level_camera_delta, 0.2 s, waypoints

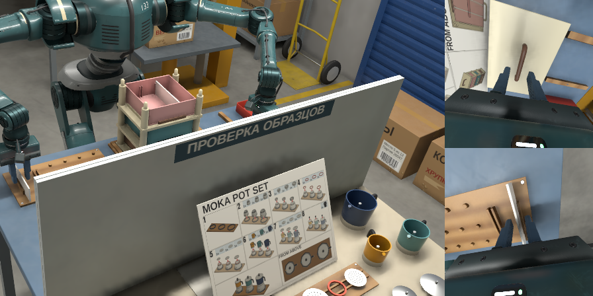R -444 1026 1178, 0 100 1, -81 1 -59, 26. L 262 973 1484, 0 100 -1, -59 1 81, 36. Base. Camera 1067, 8 58 81, 99 -14 0

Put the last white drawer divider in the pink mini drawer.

R500508500500500500476 L501500500500500499500 B500500500
